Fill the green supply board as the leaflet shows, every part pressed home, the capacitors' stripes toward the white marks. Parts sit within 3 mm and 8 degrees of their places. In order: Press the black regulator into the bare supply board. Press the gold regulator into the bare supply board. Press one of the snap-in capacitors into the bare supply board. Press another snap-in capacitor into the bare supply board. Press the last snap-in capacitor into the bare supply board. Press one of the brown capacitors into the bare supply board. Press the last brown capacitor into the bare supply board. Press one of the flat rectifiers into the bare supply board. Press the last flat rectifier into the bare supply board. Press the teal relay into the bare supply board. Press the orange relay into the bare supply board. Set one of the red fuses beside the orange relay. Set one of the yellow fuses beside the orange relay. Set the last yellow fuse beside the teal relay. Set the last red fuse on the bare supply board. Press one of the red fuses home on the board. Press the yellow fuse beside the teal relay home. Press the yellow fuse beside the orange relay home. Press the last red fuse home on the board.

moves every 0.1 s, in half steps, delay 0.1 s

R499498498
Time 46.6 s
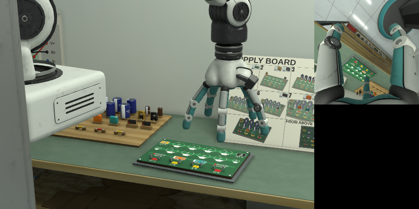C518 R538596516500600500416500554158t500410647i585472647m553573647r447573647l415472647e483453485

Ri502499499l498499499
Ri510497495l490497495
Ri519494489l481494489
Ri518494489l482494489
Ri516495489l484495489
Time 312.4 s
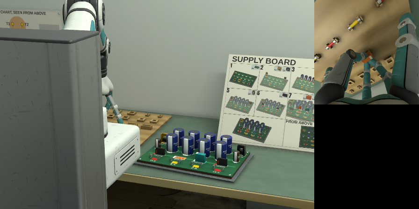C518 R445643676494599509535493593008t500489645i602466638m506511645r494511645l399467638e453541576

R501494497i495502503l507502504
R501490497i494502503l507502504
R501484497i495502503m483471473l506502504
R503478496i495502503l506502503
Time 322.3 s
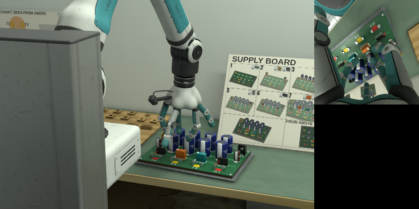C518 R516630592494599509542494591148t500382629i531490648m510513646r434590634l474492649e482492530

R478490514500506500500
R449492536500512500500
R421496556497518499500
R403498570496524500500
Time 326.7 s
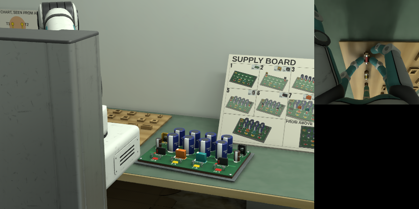C518 R414647667500600500596500527157t500374621i529490646m509512646r431595629l486496647e436546575

Rl503501500
Rm498497500
Rl503501500
Rm498497500l503501500
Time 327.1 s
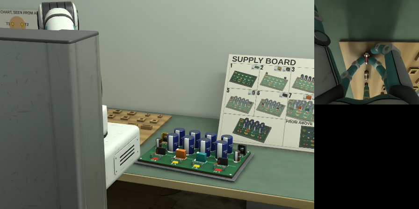C518 R414647667500600500596500527154t500374621i529490646m507509647r431595629l489497647e436546575

hold
Rl503501499
Rm498497500l504501499
Rl505502498
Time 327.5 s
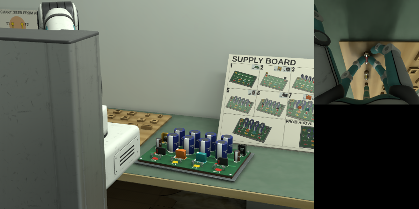C518 R414647667500600500596500527153t500374621i529490646m506508647r431595629l490497648e436546575

Rm498497499l505502497
Rm496496497
R501498497m496497497
R501494497
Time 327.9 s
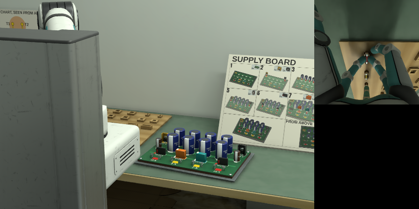C518 R414647667500600500596500527153t500374621i529490646m507508648r431595629l492497647e436546575

R501490497
R501484497
R502478495
R505472493
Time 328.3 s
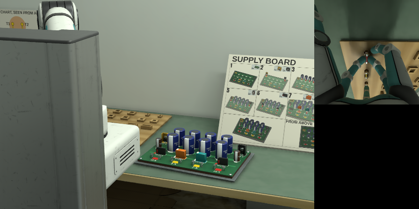C518 R413645667500600500596500527153t500374621i529490646m507508648r431595629l492496647e436544574

R521470480
R544470459502502499500
R564476440504502498500
R579486426505502497500
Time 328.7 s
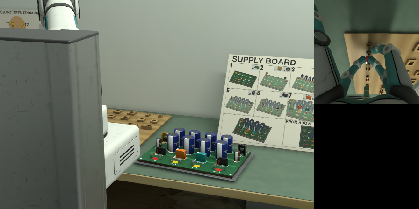C518 R418640663501600501596499527153t500374621i529490646m507508648r431595629l492496647e438534571

R588496418505504497500
R593498414505504497500
R595500410505502497500
R596498407504502495500
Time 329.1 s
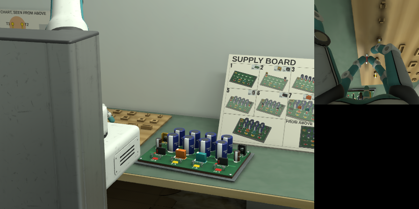C518 R437639646502600506597496524153t500374621i529490646m507508648r431595629l492496647e446514562

R596498407504504495500
R595498410505504497500
R595500410505502497500
R595500410503502496500
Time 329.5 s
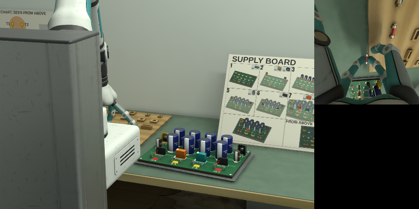C518 R458639627505599510597493522153t500374621i529490646m507508648r431595629l492496647e456501551

R595498410503504496500
R596498412504504495500
R595498413505504497500
R589498416505504497500
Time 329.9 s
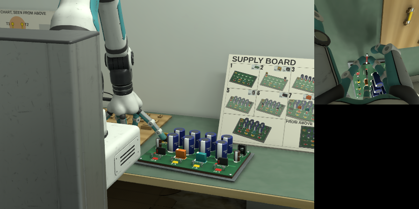C518 R479639608507599514598490520153t500374621i529490646m507508648r431595629l492496647e465494541

R576500429504502495500
R549508452
R527514475
R512516489
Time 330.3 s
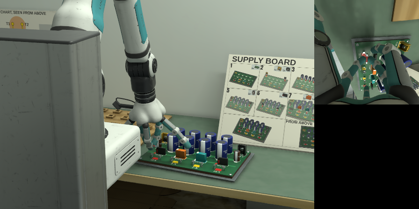C518 R495640593509598517598488518153t500374621i529490646m507508648r431595629l492496647e472491533

R504512495
R501506497
hold
hold
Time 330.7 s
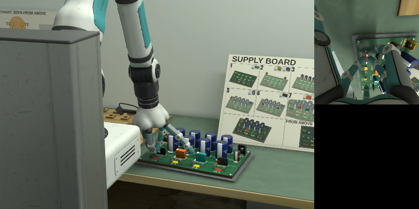C518 R496643592509598517598488518153t500374621i529490646m507508648r431595629l492496647e473492535

hold
hold
R500498500
R500500500
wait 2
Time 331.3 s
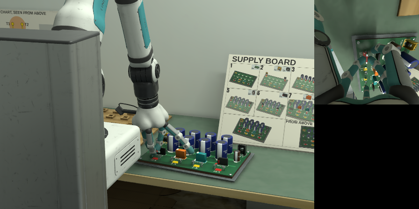C518 R496643592509598517598488518153t500374621i529490646m507508648r431595629l492496647e473492535

hold
R501502497498496501500
R501506497495494503500
R504508498495496503500
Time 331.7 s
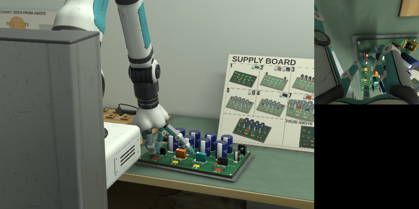C518 R496644592508598516597489520153t500374621i529490646m507508648r431595629l492496647e473492536

R504506498
R501504497
hold
R501502497
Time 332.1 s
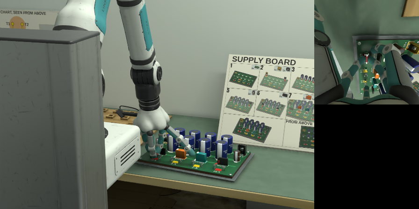C518 R496645592507599514597490521153t500374621i529490646m507508648r431595629l492496647e474494538

hold
hold
hold
R501494497
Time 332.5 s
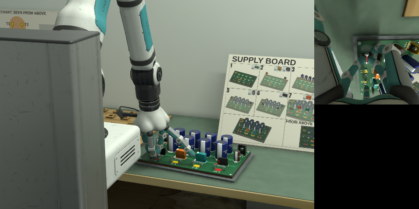C518 R496645592507599514597490521153t500374621i529490646m507508648r431595629l492497647e474494538

R501490497
hold
hold
R501502497
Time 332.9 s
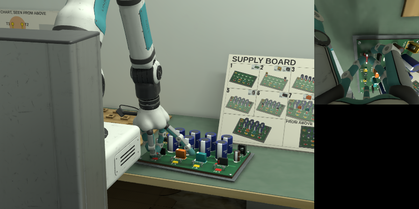C518 R496644592507599514597490521153t500374621i529490646m507508648r431595629l492497647e474493537

R502504499
R502504499
hold
R499500498
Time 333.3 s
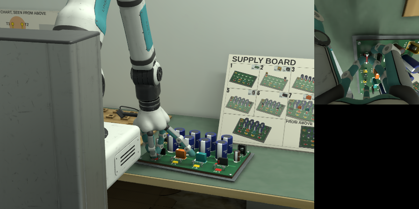C518 R497645592507599514597490521153t500374621i529490646m506508648r431595629l492496647e474494538

hold
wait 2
R501498497m502502501l497499500
hold
hold
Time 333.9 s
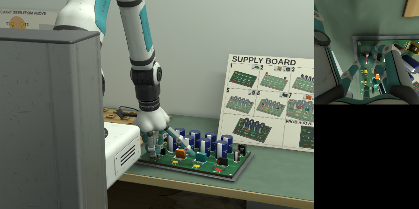C518 R496645592507599514597490521154t500374621i529490646m507508648r431595629l491496647e474494538

Rm501502501l497499500
Rm501503501
Rl498500500
Rm501503501
Rm502502501
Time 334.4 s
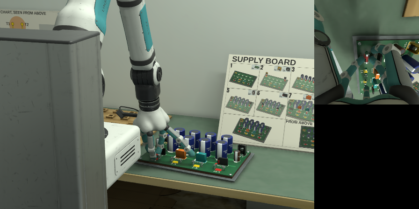C518 R496645592507599514597490521157t500374621i529490646m509512650r431595629l487495647e474494538

Rm502502501
Rm502502500
Rm502502500
Rm501501500
Rt500503503m498497497
R501494497
R501488497
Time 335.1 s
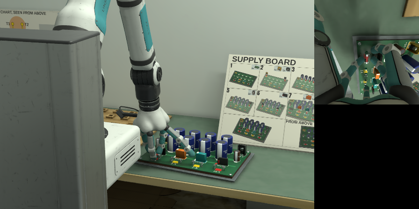C518 R496645592507599514597490521156t500376623i529490646m510513649r431595629l487496647e474494538

R501480497
R500474500
R494470505
R483472515
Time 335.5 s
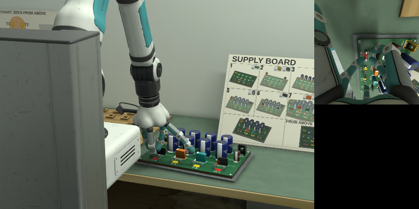C518 R496642592507599514597490521154t500378625i529490646m509511647r431595629l487496647e473492535

R460482541498498501500
R437492566495498503500
R421498583495498503500
R413498592495498503500
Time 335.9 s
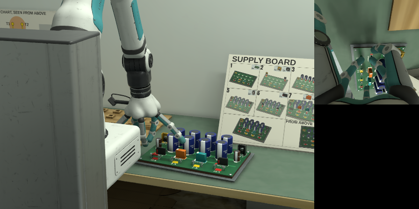C518 R488638601507599512597491522154t500378625i529490646m509511647r431595629l487496647e469492537

R409498594496498505500
R409498594496498505500
R411498593496498505500
R409498594496498505500
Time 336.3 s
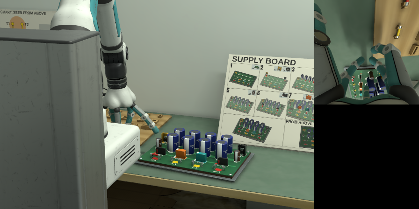C518 R468638622505600508597494524154t500378625i529490646m509511647r431595629l487496647e460500549

R410498596496498505500
R412498595496498505500
R413496592497498504500
R415498589497498504500
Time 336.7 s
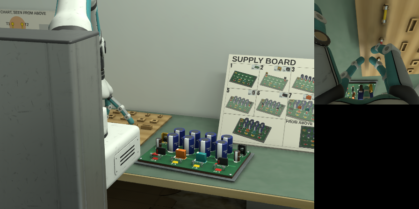C518 R448638643502600503597497525154t500378625i529490646m509511647r431595629l487496647e452512561

R429506572497498504500
R451514553
R476516528501500502500
R493516508
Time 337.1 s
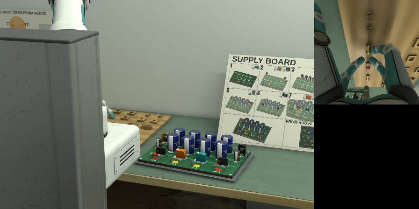C518 R432640659500600500597500526154t500378625i529490646m509511647r431595629l487496647e445528570

R500508500
hold
hold
R500506496t500498498
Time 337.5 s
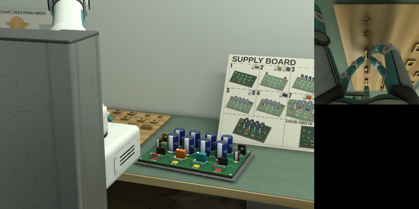C518 R431642661500600500597500526154t500378625i529490646m509511647r431595629l487496647e444531571

R499514494498498501500
R502520495t500498498
R503518496t500498498
R501512497t500498498
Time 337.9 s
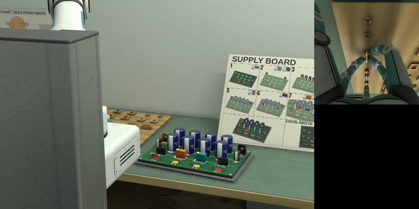C518 R431646660500600499596501527155t500376623i529490646m509511647r431595629l487496647e444533572

R501506497t500498498
hold
Rt500500501
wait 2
Rt500501501m498498500l503501500
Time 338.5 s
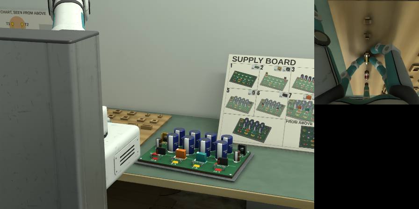C518 R431648660500600499596500527156t500374622i529490646m509511647r431595629l487496647e444534572

hold
Rt500499500m498498500
Rt500499499m498498500l503501500
Rm498498500l503501500
Rm498497500
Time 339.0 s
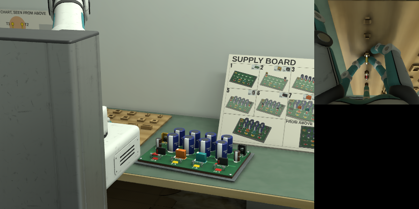C518 R431648660500600499596500527153t500376623i529490646m507510647r431595629l490496647e444534572

Rt500501500m498497499l504502499
Rt500501501m497496499l505502498
Rt500499500m496495497l506503497
Rt500498498l504503497
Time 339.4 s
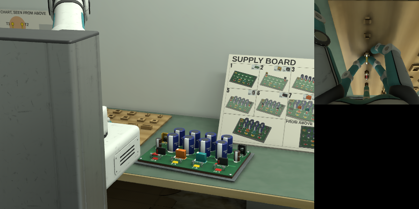C518 R431647660500600500596500527151t500377625i529490646m507508648r431595629l491497648e444534572

Rt500498498m496496497l503503498
Rt500499500l502503498
hold
R501496497
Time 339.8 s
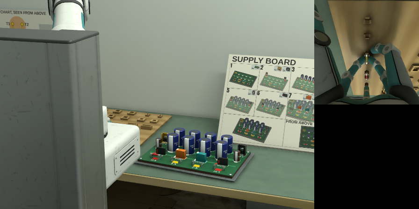C518 R431647660500600500596500527153t500374621i529490646m506508648r431595629l491497648e444534572

R501492497
R501486497
R501482497
R503476494
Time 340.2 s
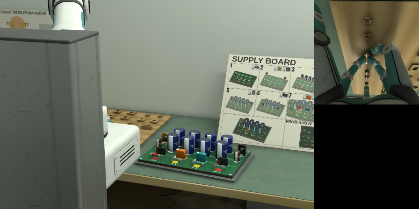C518 R431646660500600500596500527151t500377624i529490646m506508648r431595629l490497648e444533572

R510470488502500499500
R528458472
R549450452504502498500
R572462431505502497500
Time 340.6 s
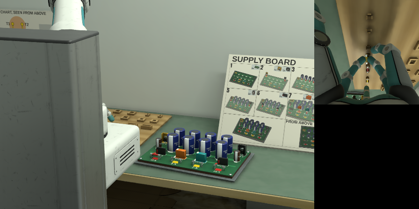C518 R434640658500600500596500527151t500376623i529490646m506508648r431595629l490497648e446526569

R587482417505502497500
R593494409504504498500
R593498409505504497500
R593498409504502495500
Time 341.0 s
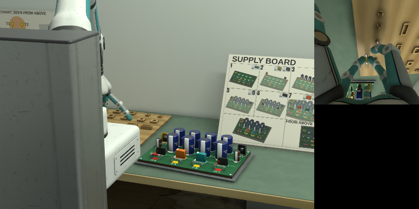C518 R451635641502600504597497525152t500376623i529490646m506508648r431595629l490497648e454509558

R593498409504502495500
R595498408505504497500
R595498408505504497500
R594498411504504495500
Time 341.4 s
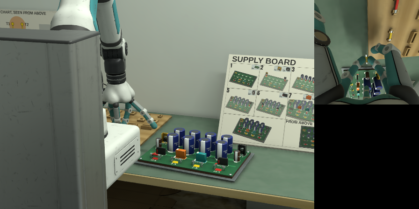C518 R472635621504600509597494523152t500376623i529490646m506508648r431595629l490497648e462498547

R594498411504504495500
R593498409505504497500
R591500410505502497500
R587502415504502495500
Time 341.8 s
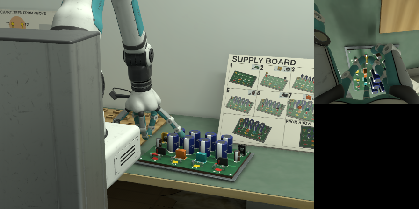C518 R493635602506599513598491519152t500376623i529490646m506508648r431595629l490497648e470491536

R579508423503504496500
R557522446504502498500
R533534467
R514530484
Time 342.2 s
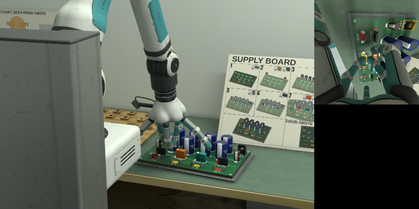C518 R510639586508598517598489518152t500376623i529490646m506508648r431595629l490497648e479491530

R504518495
R500508500
R499502498
hold
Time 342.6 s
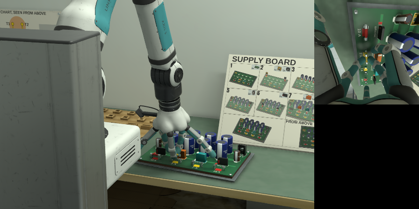C518 R511643585508598517598489518152t500376623i529490646m506508648r431595629l490497648e480492532

hold
R502504499498508501500
R504508500496514502500
R502508499
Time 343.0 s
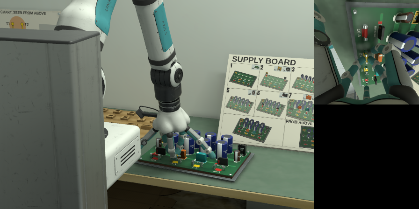C518 R511644585509598515598489514152t500376623i529490646m506508648r431595629l490497648e481492532

R501506497
R501504497
R502504499
R500502500
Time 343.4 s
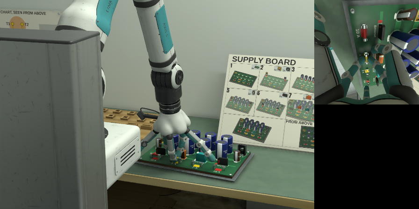C518 R511645585509599515599490512152t500376623i529490646m506508648r431595629l490497648e481494534

R499500498
hold
hold
R499494498
R499490498
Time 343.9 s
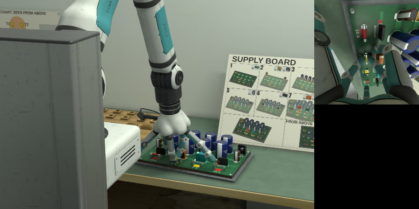C518 R511645585509599515599489512152t500376623i529490646m506508648r431595629l490497648e482494534

hold
hold
R501502497
R501506497
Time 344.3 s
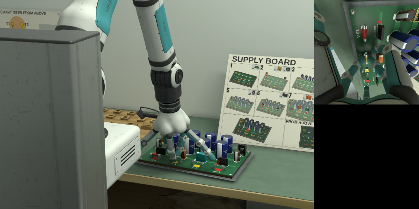C518 R511645585509599515599490512152t500375623i529490646m506508648r431595629l490497648e481493534

hold
R500502500
hold
hold
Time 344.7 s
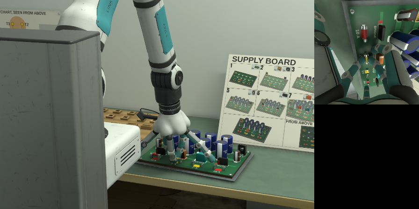C518 R511646585509599515599489512152t500375623i529490646m506508648r431595629l490498648e482494535

R501498497
hold
Rt500498498m502502501l497499500
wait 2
Rt500500501m501503501l497499500
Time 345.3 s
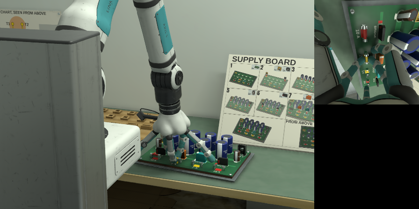C518 R511646585509599515599489512154t500373621i529490646m508509649r431595629l488497647e482494534

Rt500501501m501503500l497499500
Rt500501501m501503500
Rm502503500l498499500
Rt500499500
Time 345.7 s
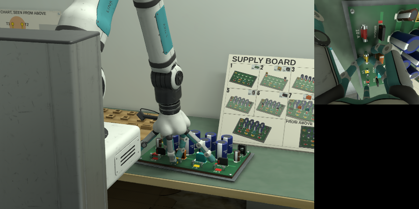C518 R511646585509599515599490512156t500375622i529490646m509512649r431595629l485496647e482494534

Rt500499499
Rm502502500l500500499
Rt500499499m502502500
hold
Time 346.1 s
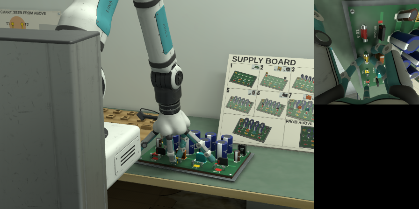C518 R511646585509599515599489512157t500374621i529490646m510513648r431595629l485495647e482494534

Rm500501500
Rt500505504m499499498
R501494497m497497497
R501488497t500503502m496496496
R499482498t500497497m499498499
R497474499m500500501
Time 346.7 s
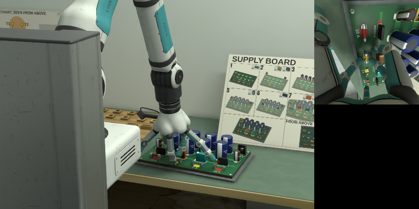C518 R511644585509599515599489512150t500382629i529490646m507511645r431595629l485495646e481493534

R495458507m502501502
R487450518
R467464544496498502500
R447484572493494504500
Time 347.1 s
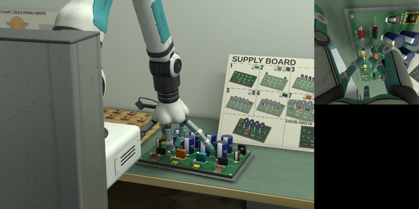C518 R510636587509599515599489512152t500380627i529490646m508511646r431595629l485495646e477489529

R435496592493494504500
R429498602493494504500
R425498604493492504500
R425498604493492504500
